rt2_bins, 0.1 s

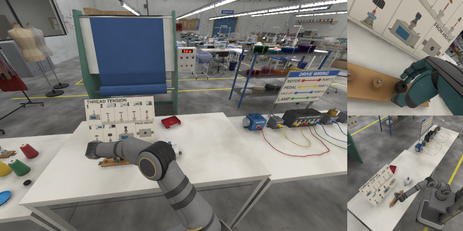R 553 229 34, 0 0 -100, 73 -68 0, 34, tips 13 16 104, 18 63 105, 4 62 105. Base. Camera 22 127 636, 76 -30 -57, -37 -93 0

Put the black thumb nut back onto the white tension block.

0 128 128 128 128 128 128 175 128 130 128 128 126 128 128 126 128 128 128 128
